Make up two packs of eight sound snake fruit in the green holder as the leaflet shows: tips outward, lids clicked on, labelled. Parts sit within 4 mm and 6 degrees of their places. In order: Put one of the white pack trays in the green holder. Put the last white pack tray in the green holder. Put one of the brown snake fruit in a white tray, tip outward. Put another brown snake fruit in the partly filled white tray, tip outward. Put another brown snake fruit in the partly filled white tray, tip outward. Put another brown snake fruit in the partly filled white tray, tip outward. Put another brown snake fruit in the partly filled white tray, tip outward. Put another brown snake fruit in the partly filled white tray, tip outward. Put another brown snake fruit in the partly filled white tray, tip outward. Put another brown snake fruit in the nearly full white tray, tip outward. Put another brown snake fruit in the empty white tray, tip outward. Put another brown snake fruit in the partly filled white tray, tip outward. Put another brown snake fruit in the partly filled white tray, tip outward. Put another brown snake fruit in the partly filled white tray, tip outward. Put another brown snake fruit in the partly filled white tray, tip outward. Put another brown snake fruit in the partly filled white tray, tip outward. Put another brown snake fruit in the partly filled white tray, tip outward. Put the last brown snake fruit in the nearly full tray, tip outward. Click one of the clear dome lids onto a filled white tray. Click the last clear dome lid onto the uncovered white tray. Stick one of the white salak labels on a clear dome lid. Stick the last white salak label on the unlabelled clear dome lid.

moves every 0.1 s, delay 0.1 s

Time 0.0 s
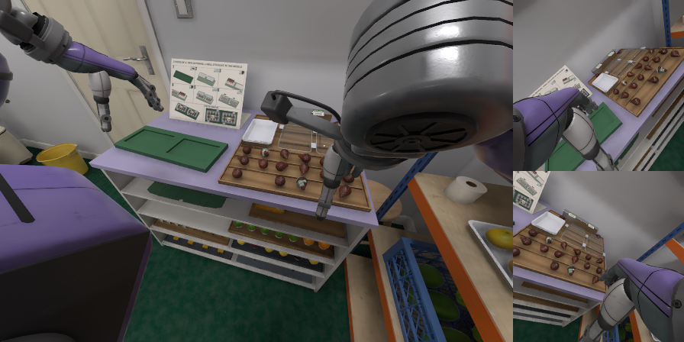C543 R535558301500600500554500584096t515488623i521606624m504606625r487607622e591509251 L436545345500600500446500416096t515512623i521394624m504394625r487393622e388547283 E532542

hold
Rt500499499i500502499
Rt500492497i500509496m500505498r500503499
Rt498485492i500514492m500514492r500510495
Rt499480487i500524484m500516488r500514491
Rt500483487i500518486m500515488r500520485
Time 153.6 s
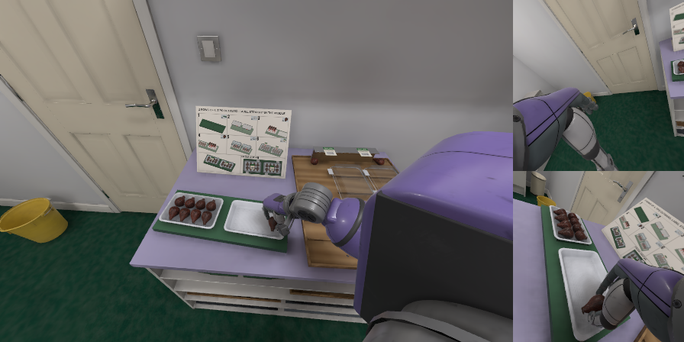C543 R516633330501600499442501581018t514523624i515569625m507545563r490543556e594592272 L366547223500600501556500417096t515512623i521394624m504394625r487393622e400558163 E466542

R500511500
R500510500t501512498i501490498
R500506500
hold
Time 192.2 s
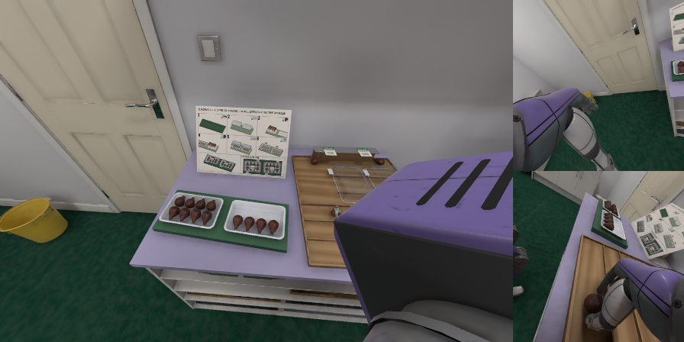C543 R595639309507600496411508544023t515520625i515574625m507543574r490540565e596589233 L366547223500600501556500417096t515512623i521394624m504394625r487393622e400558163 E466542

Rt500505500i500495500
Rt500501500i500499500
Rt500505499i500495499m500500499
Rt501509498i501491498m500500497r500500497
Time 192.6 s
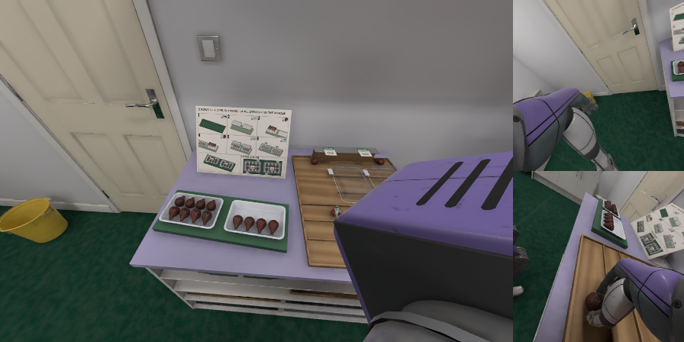C543 R595639309507600496411508544020t515523625i515572626m507543574r490540565e596589233 L366547223500600501556500417096t515512623i521394624m504394625r487393622e400558163 E466542

R500499500t501512497i501489497
R500494500m500500497r500500497
R500486500t500512497i501488498m500500497r500500497
R500476500m500500497
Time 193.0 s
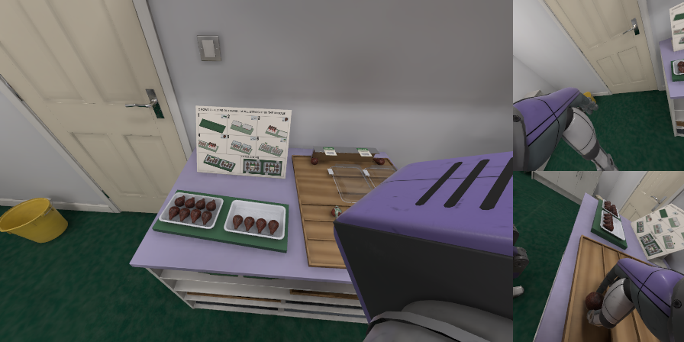C543 R595636309507600497411508545017t516525624i515571625m507543570r490540562e597589233 L366547223500600501556500417096t515512623i521394624m504394625r487393622e400558163 E466542

R498469502m500500497r500500497
R489469510500502500500m500500497r500501497e505498508
R479473518500504500500
R468483527500505500500m500500497r500501498
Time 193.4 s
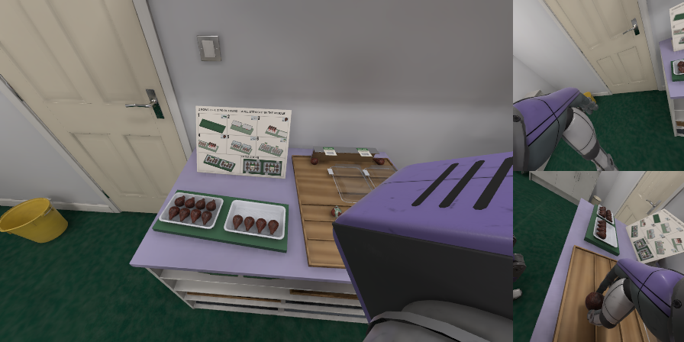C543 R590624313507600497412508547017t515525624i515571625m507543567r490541558e599587236 L366547223500600501556501417096t515512623i521394624m504394625r487393622e400558163 E466542

R460492531500506501500
R457497532500506501500m500501497r500501498
R456497531500506500500e492512531
R454497528500507500500e489512531
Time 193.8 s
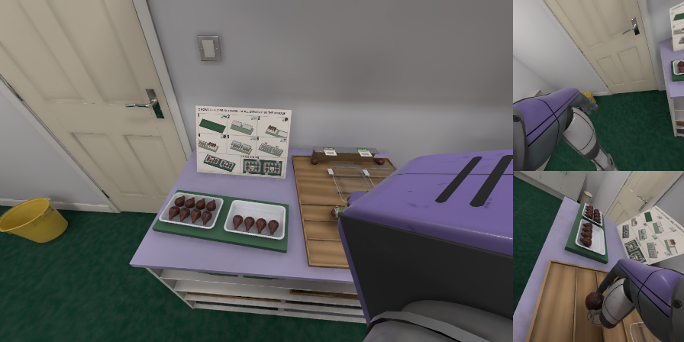C543 R573621326507600495416508554017t515525624i515571625m507544563r490542556e598591248 L366547223500600500556500417096t515512623i521394624m504394625r487393622e400558163 E466542

R452497527501507500500e487512531
R451498525501507500500
R450499522501507501500
R450499519501506501500
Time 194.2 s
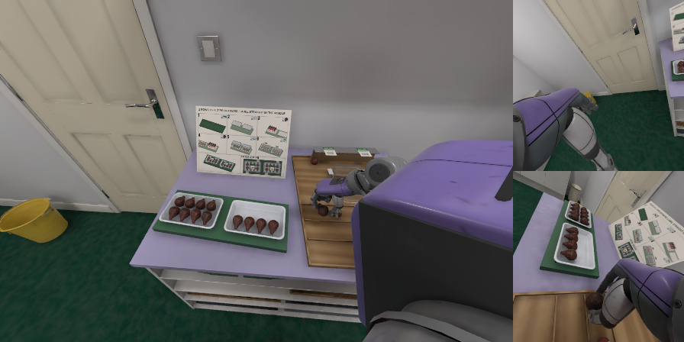C543 R552621337506600495423508563017t515525624i515571625m507544563r490542556e592596262 L366547223500600500556500417096t515512623i521394624m504394625r487393622e400558163 E466542

R448499518501506501500
R448500516500507500500e473512529
R448501513500507500500e468512526
R446501510501506501500e465511523
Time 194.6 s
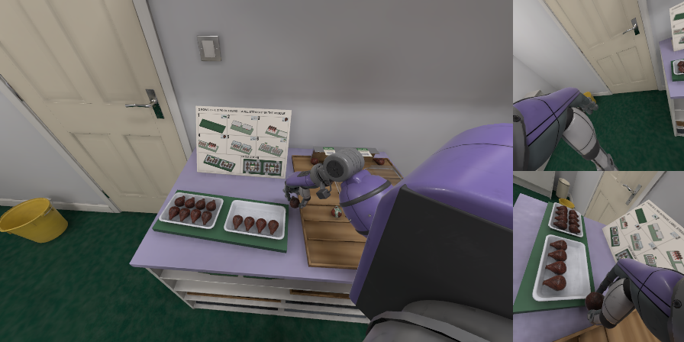C543 R530621344506600494429509570017t515525624i515571625m507544563r490542556e581600274 L366547223500600500556500417096t515512623i521394624m504394625r487393622e400558163 E466542

R445501508501506501500e463510521
R446502506500507500500e461510518
R446502504500507500500
R446503501501506500500
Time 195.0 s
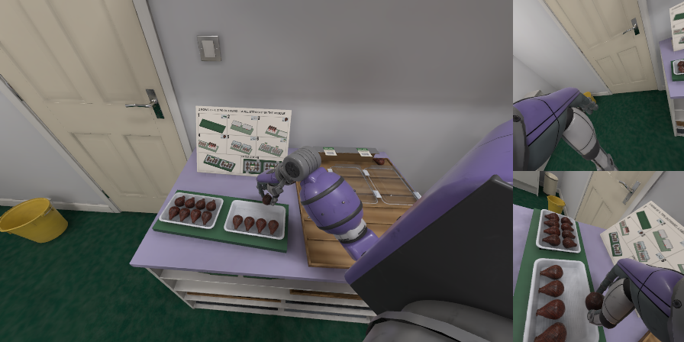C543 R507622347505600494437508577017t515525624i515571625m507544563r490542556e565604283 L366547223500600500556500417096t515512623i521394624m504394625r487393622e400558163 E466542

R449503499501506501500
R460502499500505501500
R472501499500503500500
R486501499
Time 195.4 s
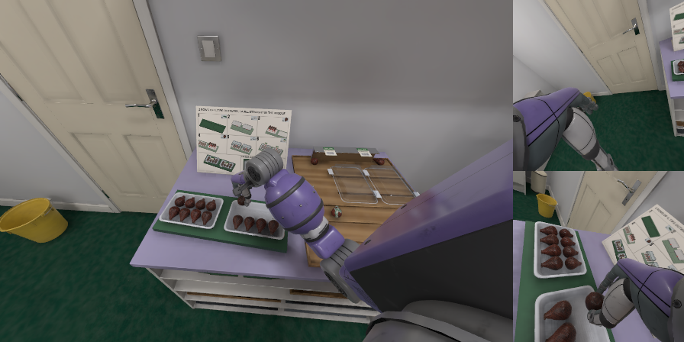C543 R489623347505600493442508581017t515525624i515571625m507544563r490542556e551605286 L366547223500600500556500417096t515512623i521394624m504394625r487393622e400558163 E466542

Rt499510498i502488497m500501500r500501500
hold
hold
hold
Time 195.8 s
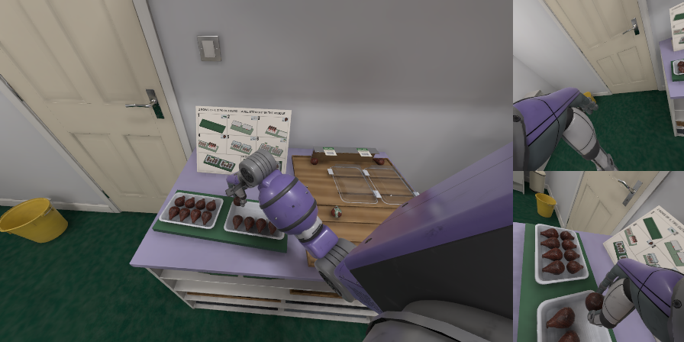C543 R488623347505600494442508581018t514524624i516570625m507545563r490543556e550606286 L366547223500600501556500417096t515512623i521394624m504394625r487393622e400558163 E466542

R501510500501499500500
R501520500502497500500
R501524500502496500500t501512498
R501522500502497500500
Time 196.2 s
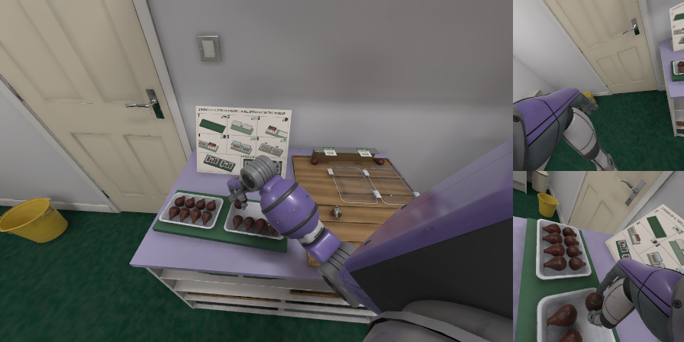C543 R488629347505600496439506579018t514524624i516570625m507545563r490543556e552606284 L366547223500600501556500417096t515512623i521394624m504394625r487393622e400558163 E466542

R500519499
R500513499
R500510500
R500509500
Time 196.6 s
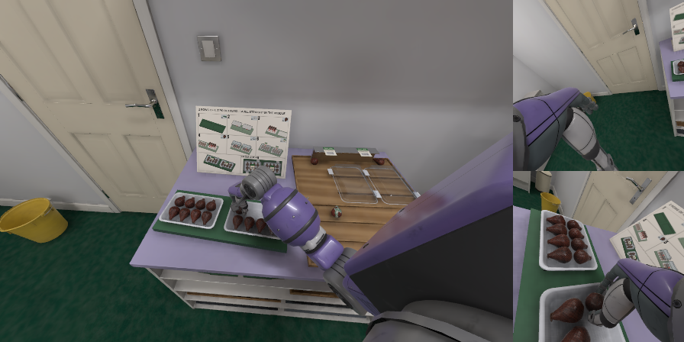C543 R489636347505600497438506579018t514524625i516570625m507545563r490543556e554607281 L366547223500600501556500417096t515512623i521394624m504394625r487393622e400558163 E466542

R500506500
hold
Rt503512497
hold
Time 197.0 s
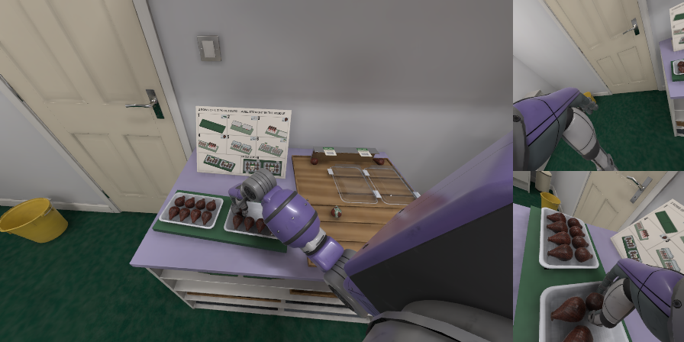C543 R488637347505600497438505579018t514524625i516570625m507545563r490543556e554607281 L366547223500600501556501417096t515512623i521394624m504394625r487393622e400558164 E466542

Rt502509498i501492498
Rt500503500i500497500
Rt499499500i500501500
Rt499499500i500501500
Rt499498500i500502500
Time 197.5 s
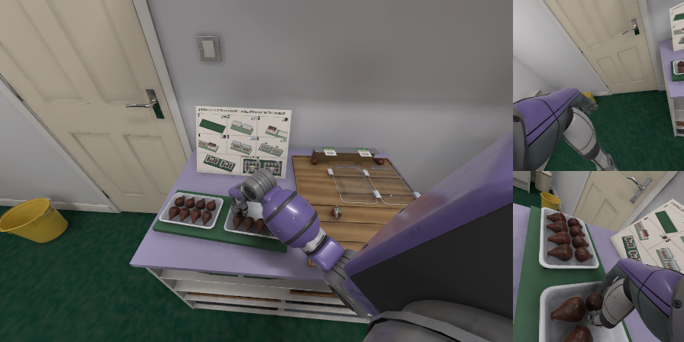C543 R489637347505600497438505579021t514522625i516572625m507545563r490543556e554607281 L366547223500600501556500417096t515512623i521394624m504394625r487393622e400558163 E466542

Rt500498500i500502500
Rt500497500i500503500
hold
R500499500t500497500i500501500m500499505r500498504
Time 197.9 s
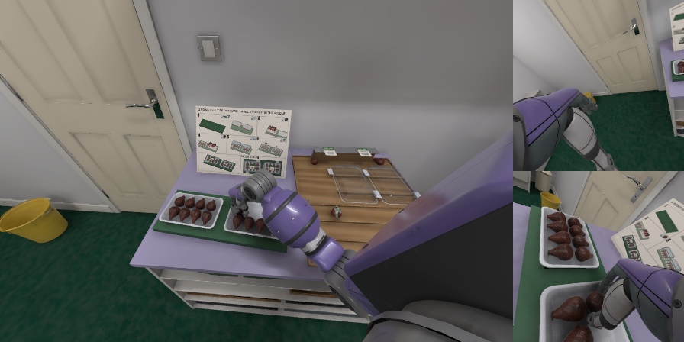C543 R489637347505600497438506579025t514520625i516575625m507545563r490543556e554607281 L366547223500600501556500417096t515512623i521394624m504394625r487393622e400558163 E466542

R500495500t501499500i500499500m500498507r500497506
R499488501m500498507r500498508
R499481501m500500506
R501475501i499500500r500500504
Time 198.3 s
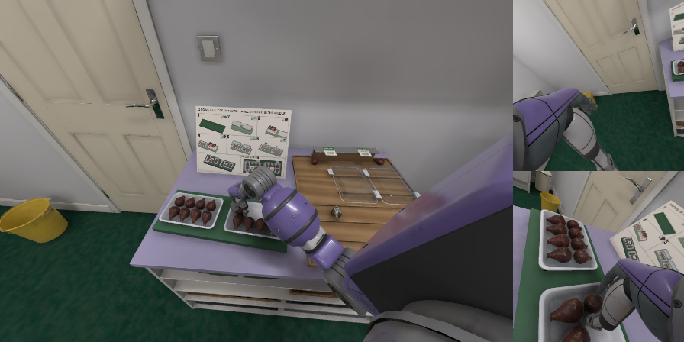C543 R488633347505600497438506579025t515519625i516574625m507543571r490540564e553607282 L366547223500600501556500417096t515512623i521394624m504394625r487393622e400558163 E466542

R510469504m500500503
R520467509
R533472515
R543481517499500500500
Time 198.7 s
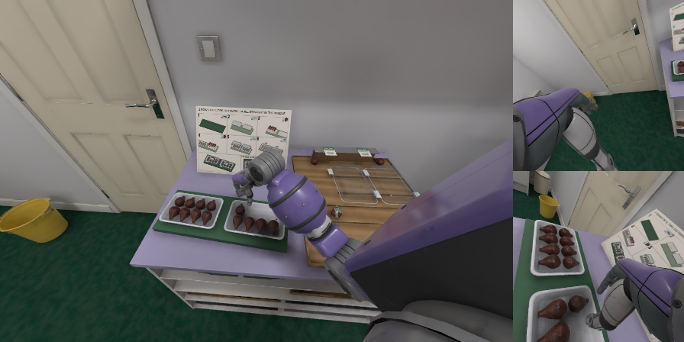C543 R497620351505600497439505579025t515519625i515574625m507543574r490540566e557604288 L366547223500600501556500417096t515512623i521394624m504394625r487393622e400558163 E466542

R548486517
R550486517e527491503
R550487515e526491501
R550489513e526490500
